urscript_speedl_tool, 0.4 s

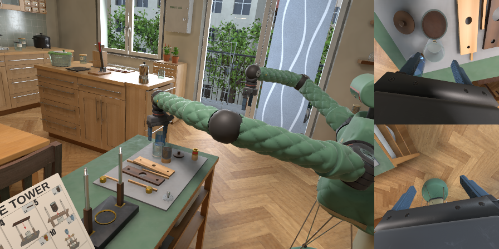R 406 400 1495, 0 100 0, 51 0 86, 110. L -105 538 1219, -1 100 0, -80 -1 -60, 76. Base. Camera 660, 3 35 94, 100 -10 0

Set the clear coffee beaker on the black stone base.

speedl(in_tool([0.000, 0.001, 0.000, 0.00, 0.00, 0.00]), a=5) # right
rq_move(0) # right
speedl(in_tool([0.007, -0.013, 0.001, 0.00, 0.00, 0.00]), a=5) # left
rq_move(79) # left
set_base([0.000, 0.000, 0.000])
